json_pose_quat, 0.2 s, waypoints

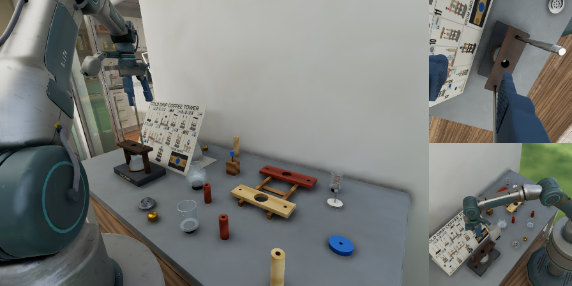R 537 401 305, -5 0 -100, -99 9 5, 65. Base. Camera -23 -320 423, 79 51 -34, 52 -85 -7
{"arm": {"position": [0.537, 0.401, 0.305], "rotation": [0.018, 0.675, -0.737, -0.019], "gripper": 0.065}, "base": [0.000, 0.000, 0.000]}

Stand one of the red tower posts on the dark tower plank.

{"arm": {"position": [0.579, 0.364, 0.292], "rotation": [0.018, 0.708, -0.705, -0.046]}}
